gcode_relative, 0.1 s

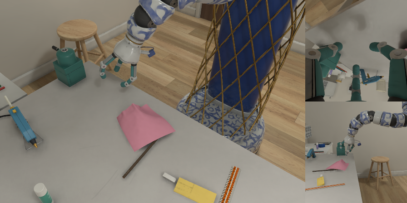R 676 -166 76, 29 -36 -89, 81 59 3, 65, tips 0 -41 147, 35 20 146, -35 20 146. Camera 1129 370 618, -56 -46 -69, -64 77 1

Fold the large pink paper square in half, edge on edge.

G91 G1 X0.6 Y0.4 Z3.6 A2.7 B2.2 C-0.6 S65.0
